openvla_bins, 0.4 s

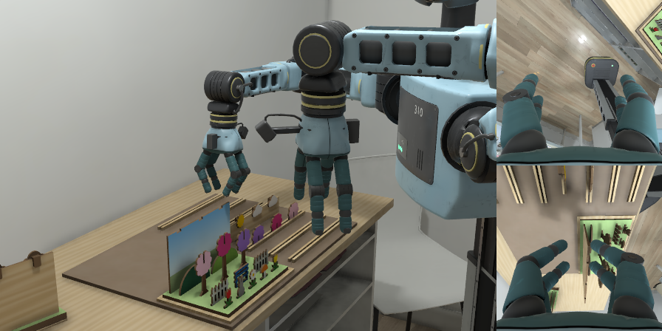R -58 47 1517, -4 98 20, 85 13 -50, 32, tips 19 -24 131, 19 24 131, -19 24 131, -19 -23 131. L 101 57 961, 1 95 30, -12 -30 95, 112, tips 19 66 131, 19 -66 131, -19 -66 131, -19 66 131. Base. Camera 676, -1 -95 -30

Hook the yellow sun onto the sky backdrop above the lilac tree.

141 145 189 98 122 149 73 128 128 128 128 128 128 128 128 128 128 128 128 128 128 129 128 128 128 255 128 128 128 128 128 128 128 128 128 128 128 128 128 128 128
